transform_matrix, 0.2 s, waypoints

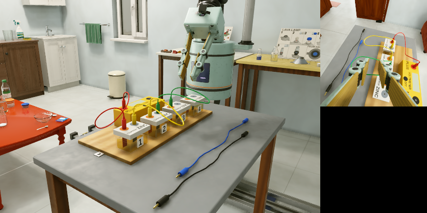R 812 311 210, 66 10 -74, 14 -99 -1, 30. Camera 1572 746 388, -77 -55 -32, -59 81 0
matrix: 0.734 0.140 0.665 0.812 0.099 -0.990 0.099 0.311 0.672 -0.007 -0.740 0.210; gripper: 0.030

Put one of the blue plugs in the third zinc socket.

matrix: 0.724 0.169 0.669 0.853 0.126 -0.986 0.112 0.347 0.678 0.004 -0.735 0.214
